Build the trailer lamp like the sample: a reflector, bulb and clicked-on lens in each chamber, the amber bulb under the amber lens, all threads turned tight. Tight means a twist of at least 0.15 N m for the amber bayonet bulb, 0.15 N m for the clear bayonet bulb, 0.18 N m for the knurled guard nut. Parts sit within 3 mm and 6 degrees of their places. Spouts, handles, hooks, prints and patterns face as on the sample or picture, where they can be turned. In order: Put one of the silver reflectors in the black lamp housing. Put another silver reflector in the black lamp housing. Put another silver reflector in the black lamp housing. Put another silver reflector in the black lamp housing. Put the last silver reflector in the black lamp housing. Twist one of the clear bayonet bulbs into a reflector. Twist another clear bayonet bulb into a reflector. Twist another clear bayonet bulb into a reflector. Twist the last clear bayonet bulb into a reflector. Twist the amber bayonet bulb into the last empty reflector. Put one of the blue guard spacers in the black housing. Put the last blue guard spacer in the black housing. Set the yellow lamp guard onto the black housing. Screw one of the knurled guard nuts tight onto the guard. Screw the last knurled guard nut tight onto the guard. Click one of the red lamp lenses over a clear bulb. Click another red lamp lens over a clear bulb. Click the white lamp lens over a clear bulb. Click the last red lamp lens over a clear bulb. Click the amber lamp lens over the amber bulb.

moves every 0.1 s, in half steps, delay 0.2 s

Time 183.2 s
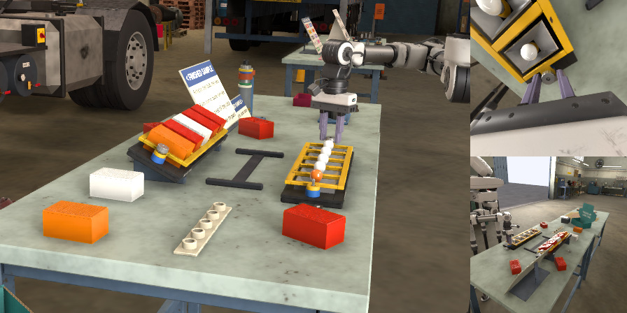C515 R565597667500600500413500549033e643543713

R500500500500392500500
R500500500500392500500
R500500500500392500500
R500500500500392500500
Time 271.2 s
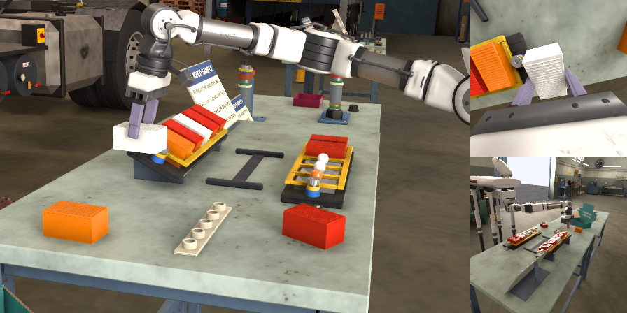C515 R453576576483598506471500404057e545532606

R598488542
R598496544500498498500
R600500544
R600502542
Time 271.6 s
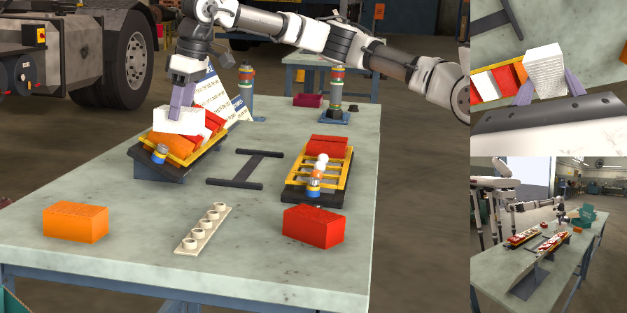C515 R473569584483598505472500404057e560528624

R600502542498498498500
R598502542
R598502542
R600502542
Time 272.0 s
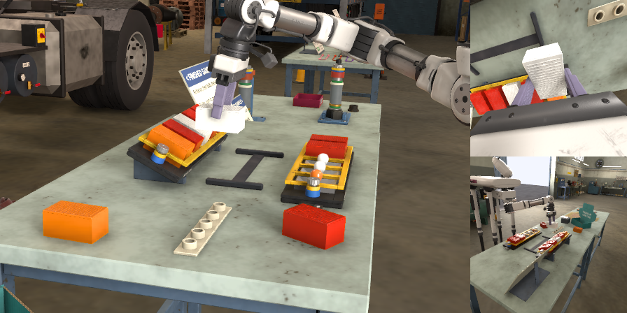C515 R494569593483598505473500404057e578529638

R600502542500498498500
R598502544
R598506544
R598510542
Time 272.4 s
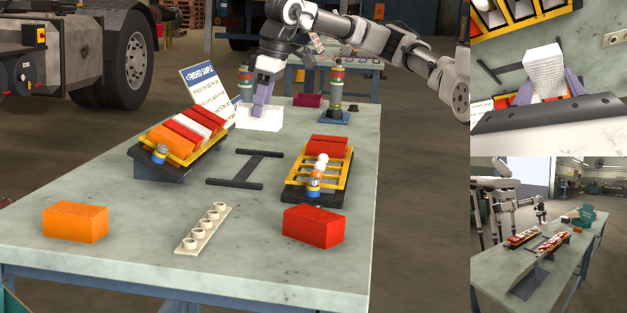C515 R516569602483598505474500403057e599531647

R596520541498498498500
R592532539
R579546533500498500500
R563550528
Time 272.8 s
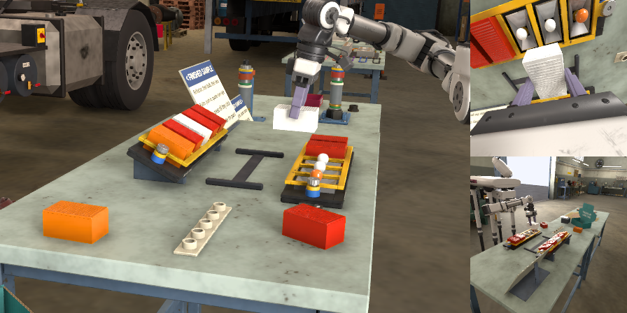C515 R537571611484599504475500403057e622536651

R544542521
R529528513
R513516506
hold
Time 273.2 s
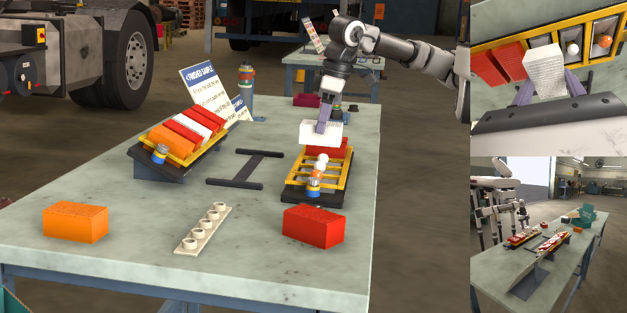C515 R551581617483599504476500403057e641546650

hold
R500498500
hold
hold
R500512502498498500500
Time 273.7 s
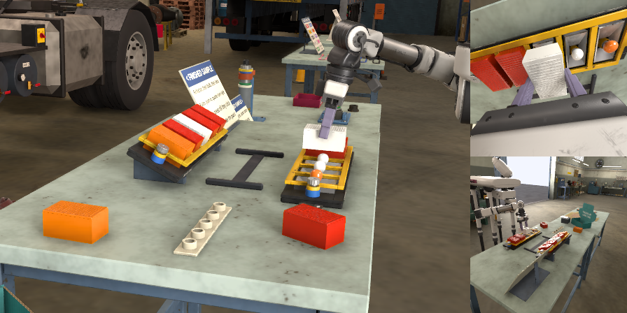C515 R553582617484599504476500403057e643547649

R500524502
R500530502
R500534500
R500536500
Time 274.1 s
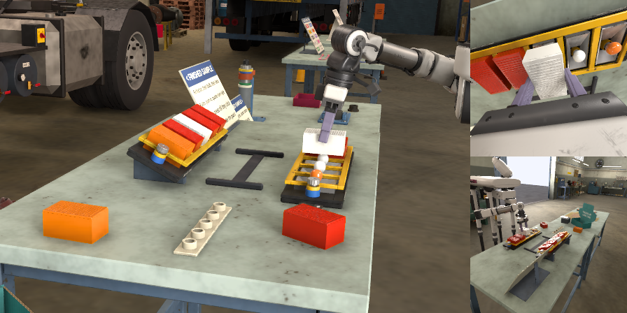C515 R553586617484599503477499403057e644549649

R500534500
R500532498e504526498
R500528500
R498522500
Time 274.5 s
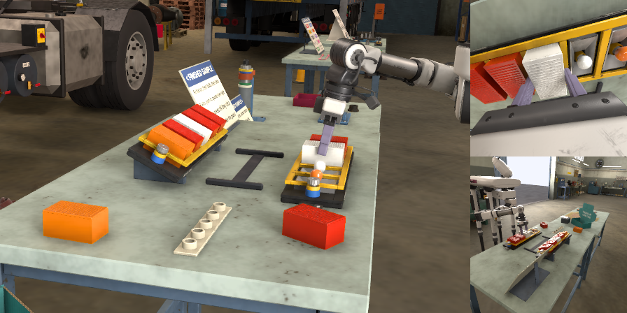C515 R553593617484599503477499403057e645553649

R498520500
R498524502
R498530502
R498530502
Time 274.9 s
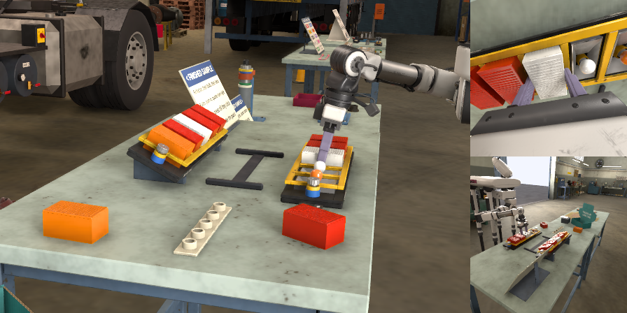C515 R553596617483598503477499403057e645556648

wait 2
R498520502
R500512500
R500504500
R500498500
R502496500
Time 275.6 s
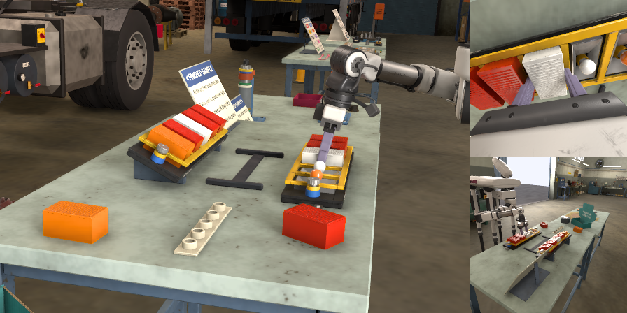C515 R553597617483598503477499403057e645556648

hold
hold
R500496500500500498512
hold
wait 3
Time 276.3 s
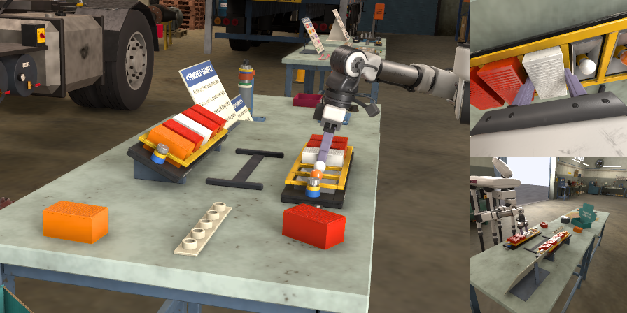C515 R553597617483598503477499403057e645556648

hold
R502502500
hold
hold
hold
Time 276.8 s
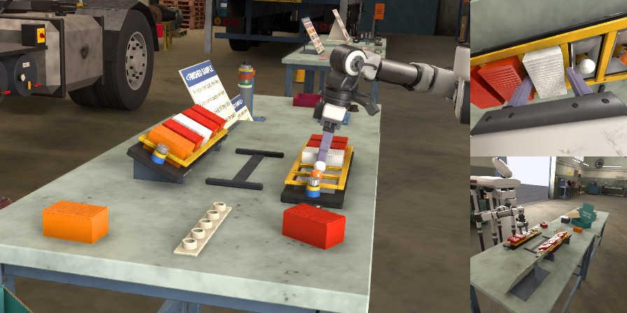C515 R553596617484599503477499403069e645555648

R500482500
R498464496500500500507
R495462473500504498500
R490470445498508498500
R487484420498512496500
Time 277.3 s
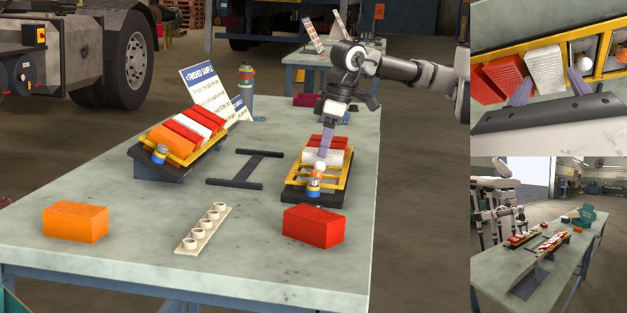C515 R553592617484599503477499403069e644553649

R485496406499514494500
R482500399498516496500e393474506
R482500397498516496500e383478498
R484500397496514496500e381476488
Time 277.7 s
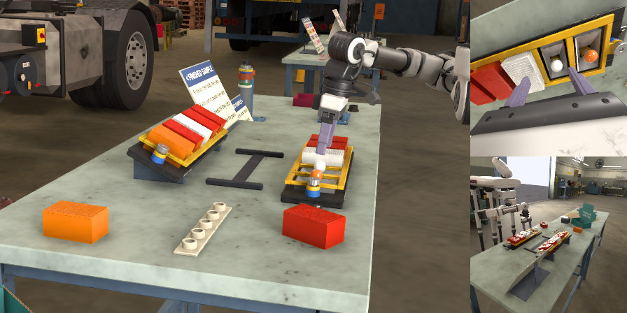C515 R551588604486599504470499405076e629546651

R484502397496514496500
R482502397496516496500
R482500397496516496500
R482500397496514496500
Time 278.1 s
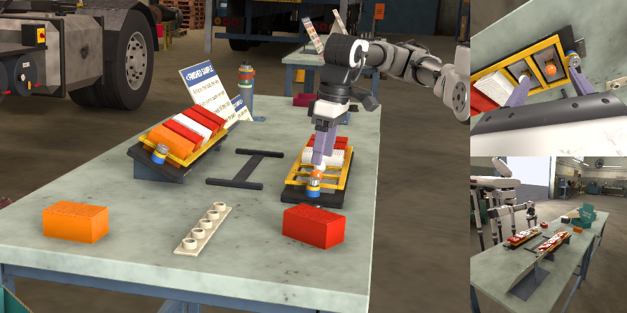C515 R547588582490599504459500409076e603540649

R482500397496512496500
R482500399498512496500
R482502397496514496500
R482504397496516498500
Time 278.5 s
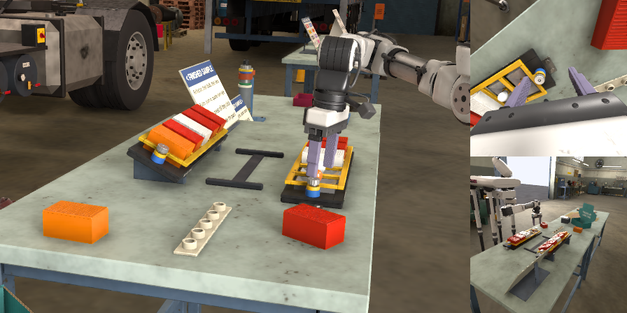C515 R543588559494600503449500414076e577534639

R484506399496516498500
R485506408495516495500
R485508418495514495500
R489506440496510498500
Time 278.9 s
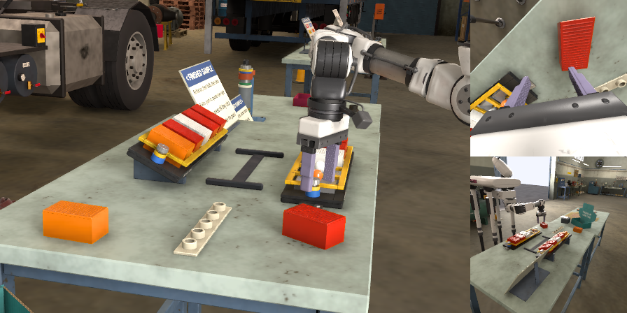C515 R538589534498600502439500421076e556531621

R492504461498506500500
R496502481
hold
R500500500
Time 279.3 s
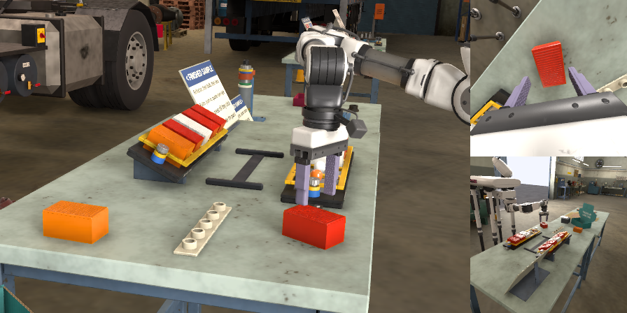C515 R535591520500600500433500426076e547531610

hold
R500502500
R500514500
R500528500
R500536500
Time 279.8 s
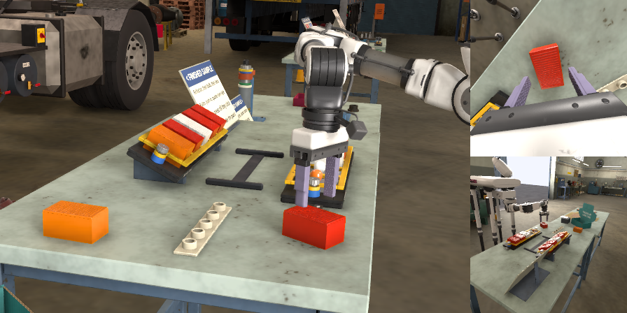C515 R535591520500600500433500426076e547531609

R500536500e496524500
R500532500
R500528500
R500516500
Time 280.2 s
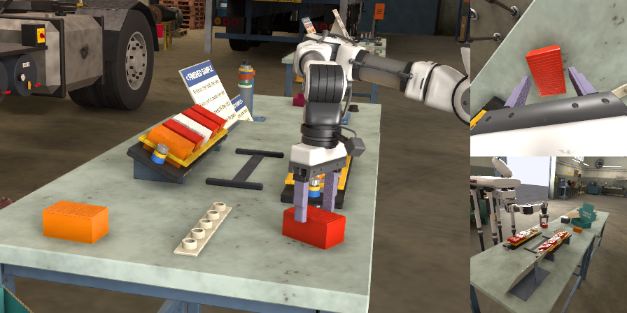C515 R535599520500600500433500426076e546535609

hold
R500500500
R500500500500500500474
hold
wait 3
